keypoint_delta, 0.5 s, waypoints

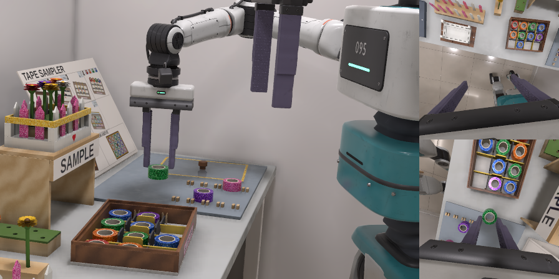R -85 348 1340, 0 100 1, -100 0 4, 41. L 92 122 897, 0 100 0, -14 0 99, 128. Camera 458, 1 21 98, 100 -6 0

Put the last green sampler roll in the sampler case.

R516517304489500528510500472 L500500500500499500500500500
